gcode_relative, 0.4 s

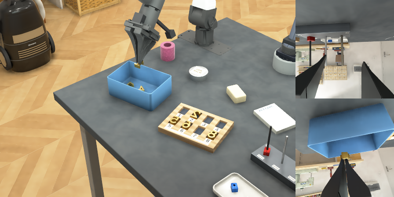R 400 -260 100, 68 14 -72, -20 98 0, 3. L 348 295 94, 87 -13 -48, 26 94 21, 75. Camera 1136 585 797, -54 -59 -60, -72 69 -4

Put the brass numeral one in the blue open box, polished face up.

T1 G91 G1 X9.8 Y1.2 Z-3.2 A0.1 B0.1 C0.5 S0.0
T2 G91 G1 X0.0 Y0.1 Z0.0
